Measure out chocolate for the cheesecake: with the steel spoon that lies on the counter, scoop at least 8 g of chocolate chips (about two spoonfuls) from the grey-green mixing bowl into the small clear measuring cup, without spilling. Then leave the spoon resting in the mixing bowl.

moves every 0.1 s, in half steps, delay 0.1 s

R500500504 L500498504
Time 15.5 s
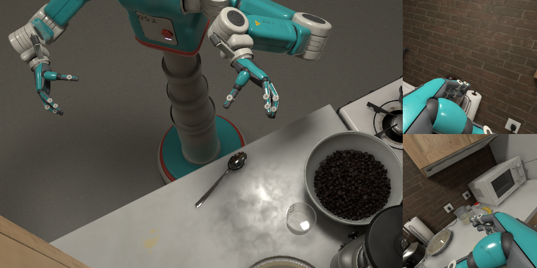C566 R407740381591514461459511409063t510492581i514569582m503570583r492570580l481569568e377770450 L502702350472521406407520532063t510508581i514431582m503430583r492430580l481431568e534730404

Lm500501500
Li499500500m500513499r500507501l500501501
R498498502 Li497500500m500529490r500528496l501516505
L498500502i497500500m501536475r501542478l504536497
Li497500500m502527471r502534465l505540479
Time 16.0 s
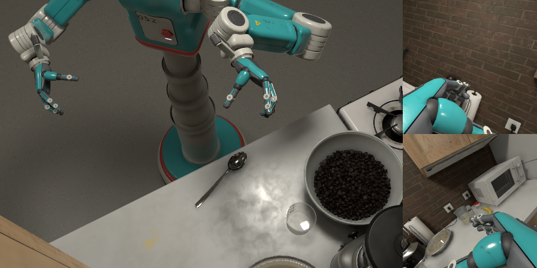C566 R407740381591514461459511409063t510492581i514569582m503570583r492570580l481569568e377770450 L502702350472521406407520532056t510508581i512431582m502452578r492449579l482441572e534730404

Lm501512479r501515469l503526470
Lr500503486l501507477
Lm500501496r500500497l500500490
Lm500500497r500500499
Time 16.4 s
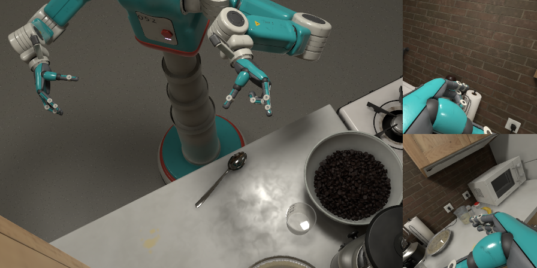C566 R407740381591514461459511409063t510492581i514569582m503570583r492570580l481569568e377770450 L502702349472521406407520532047t510508581i510431582m504471552r493474546l486475543e534730404

L498506500504500500500
L489538487516500497500l500500499
L473596466538502493500r500500499
L463662457563502489500l500500499
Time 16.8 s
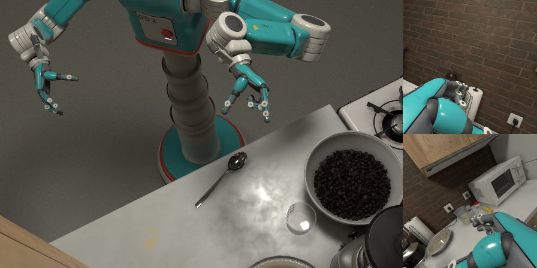C566 R407740381591514461459511409063t510492581i514569582m503570583r492570580l481569568e377770450 L501708347472529408408519534047t510508581i510431582m504471549r493474545l486474541e533730403

L459720467585500483500r500500499l500500499
L466760501597498479500
L479770544600496472500l500500499e474554478
L494750585596494471500
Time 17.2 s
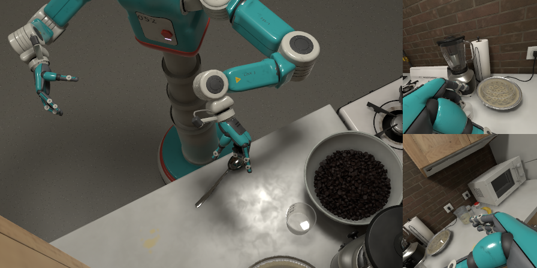C566 R407740381591514461459511409063t510492581i514569582m503570583r492570580l481569568e377770450 L493764346482585450409506542047t510508581i510431582m504471549r493474544l485474540e528741397

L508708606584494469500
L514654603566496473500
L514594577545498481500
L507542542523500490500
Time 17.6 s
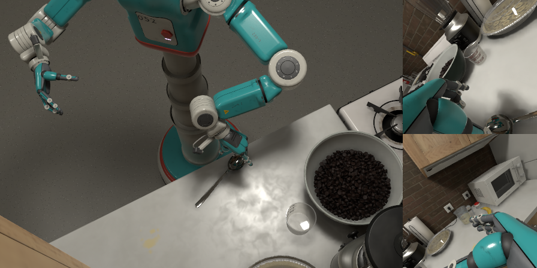C566 R407740381591514461459511409063t510492581i514569582m503570583r492570580l481569568e377770450 L496798366501600496409503541047t510508581i510431582m504471549r493474544l485474540e524751397

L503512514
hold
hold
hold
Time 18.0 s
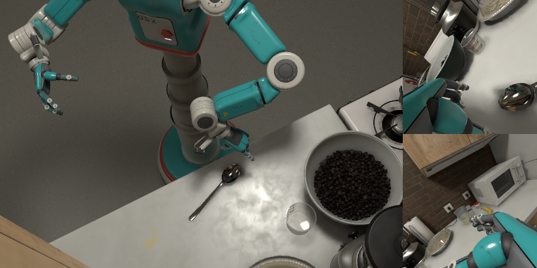C566 R407740381591514461459511409063t510492581i514569582m503570583r492570580l481569568e377770450 L496800368503600499409503541047t510508581i510431582m504471549r493474544l485474540e524752397

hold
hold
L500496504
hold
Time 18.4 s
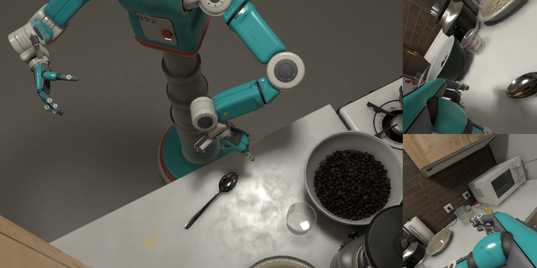C566 R407740381591514461459511409063t510492581i514569582m503570583r492570580l481569568e377770450 L496800368503600499409503541047t510508581i510431582m504471549r493474544l485474540e524752397

hold
L498498498502500502500t500499500i500501500l501500500
L490504479510504505500t500493502i500504502
L483510457521508510500t500484503i500513503m500500499r500500499l501500499
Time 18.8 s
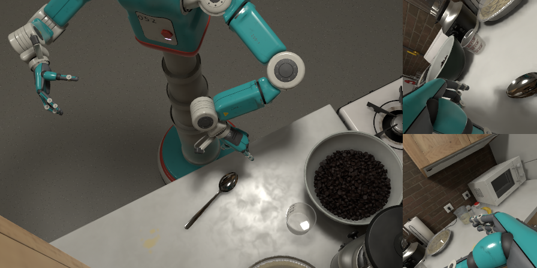C566 R407740381591514461459511409063t510492581i514569582m503570583r492570580l481569568e377770450 L496800367502600501409501541045t510507581i510432582m504471549r493474544l486474540e524752397

L478522446525510512500t500499500i500502500m500501500
L478532446525510512500t500503499m500501500
L483538459517508509500m500500501
L488538477508506505500r500500501
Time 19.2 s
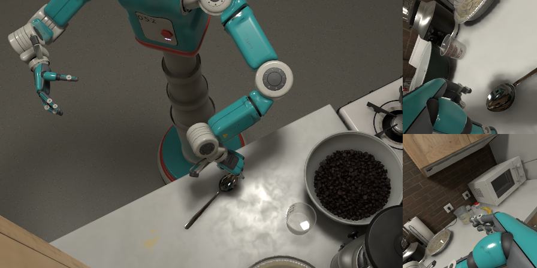C566 R407740381591514461459511409063t510492581i514569582m503570583r492570580l481569568e377770450 L491806356494598519413486547039t510503582i510437584m504472549r493474543l486474539e516755392

L495536492l500500501
L500530500
L500524502500500500500
L500518502
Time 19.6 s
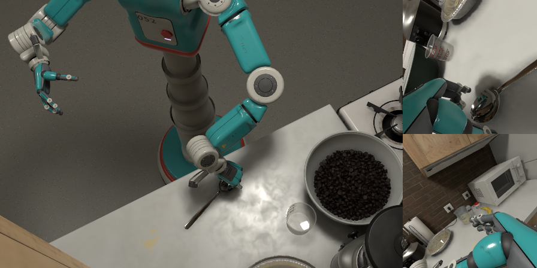C566 R407740381591514461459511409063t510492581i514569582m503570583r492570580l481569568e377770450 L490812354493598521414484548040t510504582i510436583m504471550r493474544l486474540e513757391

L500514502
L500512502
hold
hold
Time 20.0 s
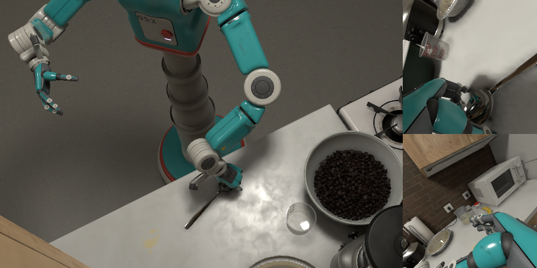C566 R407740381591514461459511409063t510492581i514569582m503570583r492570580l481569568e377770450 L490816354493598521414484548041t510504582i510436583m504471550r493474544l486474540e511759391

hold
Li500497499
hold
Lt500494500i500501499
L502498502i500502499
Lt500495500i500502500
L502498504t500496500i500500499
Lt500496500i500499499
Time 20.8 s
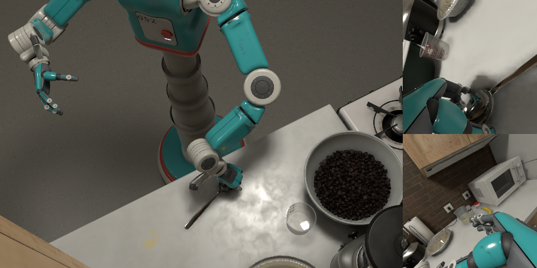C566 R407740381591514461459511409063t510492581i514569582m503570583r492570580l481569568e377770450 L490815354493598521413484548034t510499582i510438584m504471550r493474544l486474540e511759391

Lt500496500i500495499
L500498502t500496500i500494499
Lt500496500
Lt500496500
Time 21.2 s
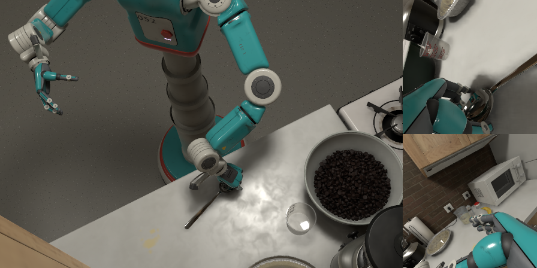C566 R407740381591514461459511409063t510492581i514569582m503570583r492570580l481569568e377770450 L490815354493598521413484548031t510494582i510436583m504471550r493474544l486474540e512759391

Lt499496500i500498499
Lt499496500
Lt500496500
hold
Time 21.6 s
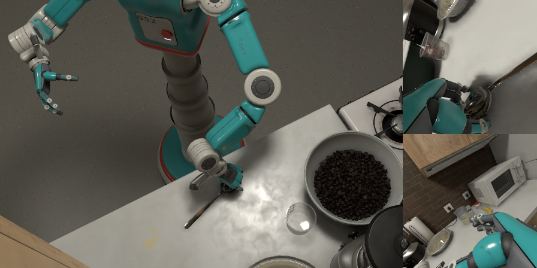C566 R407740381591514461459511409063t510492581i514569582m503570583r492570580l481569568e377770450 L490815354493598521413484548027t510490582i510435583m504471550r493474544l486474540e512759391

Li500501500m500500499r500499499l500500499
Lt500497499i500504501m500500498r500500498
Ll500500498
Lt500497499m500500498r500500498
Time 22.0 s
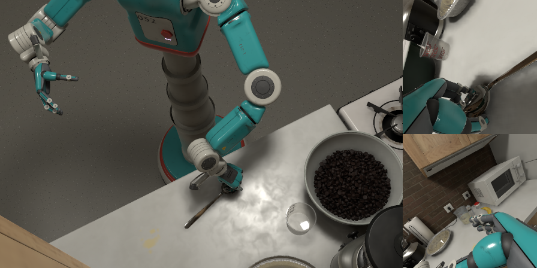C566 R407740381591514461459511409063t510492581i514569582m503570583r492570580l481569568e377770450 L490815354493598521413484548022t510487582i510438584m504471548r493474543l486474539e512759391

Li500502500m500500498l501500498
Lm500500498
L500500504r500499499l500499499
Li500504500m500500499
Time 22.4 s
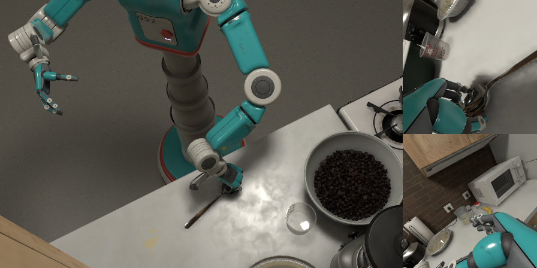C566 R407740381591514461459511409063t510492581i514569582m503570583r492570580l481569568e377770450 L490815354493598521413484548021t510485581i510438584m504471546r493474541l486474537e512759391

Lt500498500i500503500r500499499
Li500504500
hold
hold
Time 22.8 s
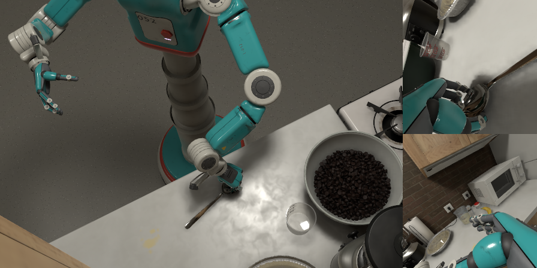C566 R407740381591514461459511409063t510492581i514569582m503570583r492570580l481569568e377770450 L490815354493598521413484548020t510485581i509438583m504471545r493473540l486473537e512759391

L496498502498514498500t501497500i501504501
L490498501496528496500t500497500
L488498499494536496500e500492496
L488498499492536497500i500503500
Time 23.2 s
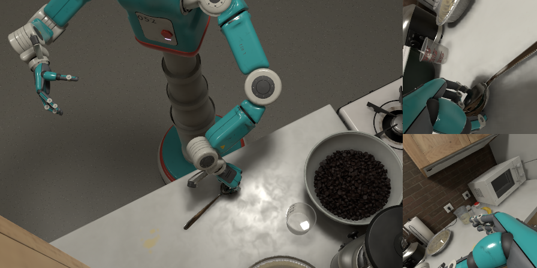C566 R407740381591514461459511409063t510492581i514569582m503570583r492570580l481569568e377770450 L489815354497598520418486556018t510484582i510440584m504471545r493473540l486473537e512759392

L488498499492536497500t500498500
L488498499492536497500
L488498497492536497500t500497500
L488500497492536497500i500502500
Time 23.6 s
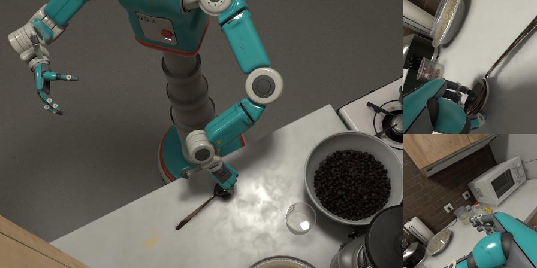C566 R407740381591514461459511409063t510492581i514569582m503570583r492570580l481569568e377770450 L487815353504599514435492576015t510482582i510442584m504471545r493473540l486473537e513757392

L488500499492536499500
L488498499492536499500i501503500
L490498499492536499500t500498499
L490500497492534501500i500503500
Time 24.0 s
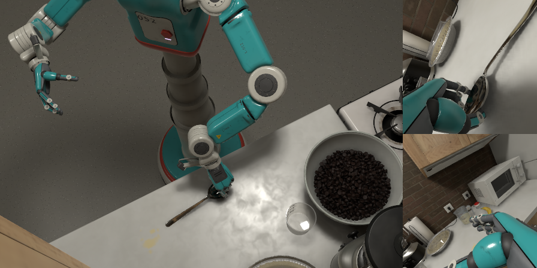C566 R407740381591514461459511409063t510492581i514569582m503570583r492570580l481569568e377770450 L485815352508599507457498590014t510481582i510443584m504471545r493473540l486473537e515757393

L490500497492534501500t500497499
L490500497492536501500
L490498499490536503500
L490498497492536503500
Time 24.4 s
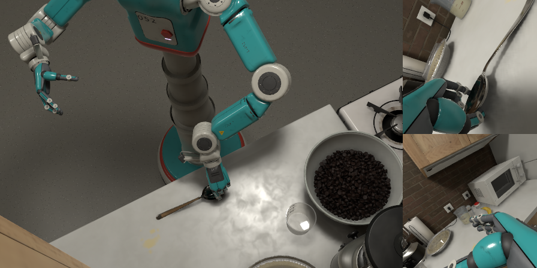C566 R407740381591514461459511409063t510492581i514569582m503570583r492570580l481569568e377770450 L482816350509600499481503598012t510480581i510444583m504471545r493473540l486473537e517757394

L490498497494536502500t499499500
L490498495496536500500e502490496
L490498495498536500500
L490498495500536500500t500498500
